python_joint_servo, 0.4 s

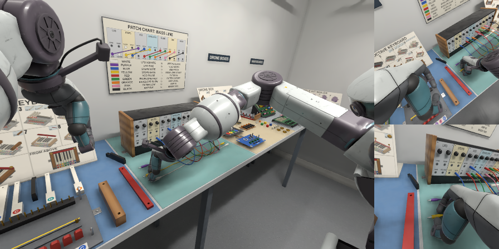R joints 143 11 -111 107 61 -77 141, 730 173 -1, 14 31 -94, 86 -51 -4, 6, tips 24 39 133, 26 77 135, 8 54 93. L joints 150 77 -86 111 101 -87 31, 627 384 237, -23 -14 -96, -96 17 21, 8, tips 24 -38 133, 26 -79 136, 8 -54 93. Torso joints 279. Base. Camera 226 441 450, 70 -62 -36, -64 -76 7
right.servo_j([2.499, 0.188, -1.944, 1.864, 1.070, -1.342, 2.456])
right.gripper.move(0.006)
right.move_thumb(0.024, 0.039, 0.133)
right.move_index(0.026, 0.077, 0.135)
right.move_middle(0.008, 0.054, 0.093)
left.servo_j([2.611, 1.347, -1.505, 1.938, 1.767, -1.510, 0.538])
left.gripper.move(0.008)
left.move_thumb(0.024, -0.038, 0.133)
left.move_index(0.026, -0.079, 0.136)
left.move_middle(0.008, -0.054, 0.093)
torso.move(0.279)
base.move(0.000, 0.000, 0.000)

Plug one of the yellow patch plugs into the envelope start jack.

right.servo_j([2.498, 0.188, -1.944, 1.865, 1.072, -1.341, 2.454])
right.gripper.move(0.000)
right.move_thumb(0.024, 0.045, 0.133)
right.move_index(0.028, 0.071, 0.135)
left.move_index(0.026, -0.078, 0.136)
